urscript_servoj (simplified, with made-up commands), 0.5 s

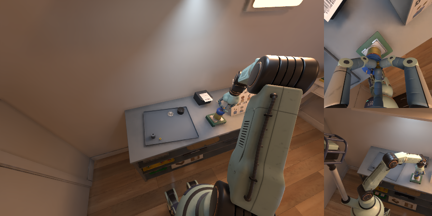R joints 43 37 83 7 53 114, 407 -391 931, 0 0 -100, -94 -33 0, 10, tips 0 -12 131, 12 5 131, -11 7 130. Torso joints 268. Base. Camera 49 187 1515, 64 -20 -74, -30 -95 0
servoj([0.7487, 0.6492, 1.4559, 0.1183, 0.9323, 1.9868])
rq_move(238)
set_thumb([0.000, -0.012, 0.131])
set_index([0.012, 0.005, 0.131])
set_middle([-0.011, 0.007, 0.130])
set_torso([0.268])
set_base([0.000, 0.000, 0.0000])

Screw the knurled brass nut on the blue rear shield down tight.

servoj([0.7492, 0.6459, 1.4623, 0.1206, 0.9240, 2.3662])
rq_move(255)
set_thumb([0.000, -0.007, 0.128])
set_index([0.004, 0.002, 0.126])
set_middle([-0.006, 0.003, 0.128])
set_base([0.000, 0.000, 0.0001])
